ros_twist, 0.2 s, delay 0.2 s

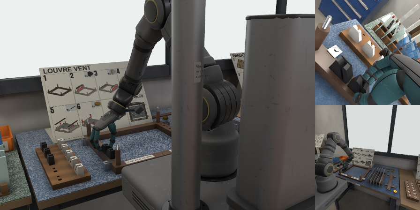R 411 141 42, 0 1 -100, -2 100 1, 26, tips 13 20 104, 18 58 105, 4 59 105. Base. Camera -446 440 421, 83 -49 -26, -51 -86 -1

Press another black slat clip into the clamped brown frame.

twist: {linear: {x: 0.015, y: 0.089, z: 0.094}, angular: {x: -0.04, y: -0.02, z: -0.06}}
gripper: {position: 0.026}
thumb: {thumb_x: 0.000, thumb_y: 0.000, thumb_z: 0.000}
index: {index_x: 0.000, index_y: 0.000, index_z: 0.000}
middle: {middle_x: 0.000, middle_y: 0.000, middle_z: 0.000}
cmd_vel: {linear: {x: 0.000, y: 0.000}, angular: {z: 0.00}}
